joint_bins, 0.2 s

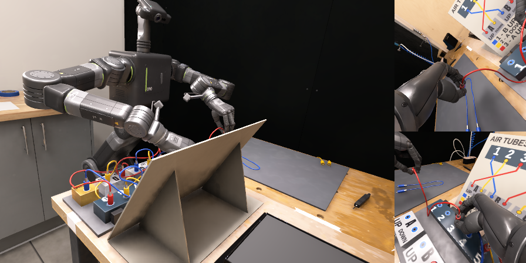R joints 61 79 -73 103 114 -35 -2, 457 -303 942, -6 52 -85, 96 26 9, 7, tips 15 35 124, 23 58 125, 6 57 125, -10 43 56, -22 41 51. L joints 78 12 -81 105 26 -88 63, 495 -65 995, 31 9 -95, -89 37 -26, 7, tips 16 -35 124, 24 -57 125, 6 -57 124, -10 -43 56, -22 -42 51. Torso joints 308. Base. Camera 818 -945 1292, -43 84 -32, 87 48 8

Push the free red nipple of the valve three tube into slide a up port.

125 127 128 127 130 131 124 0 128 128 128 128 128 128 128 128 128 128 128 128 128 128 128 128 128 128 128 128 128 128 0 128 128 128 128 128 128 128 128 128 128 128 128 128 128 128 128 128 128 128
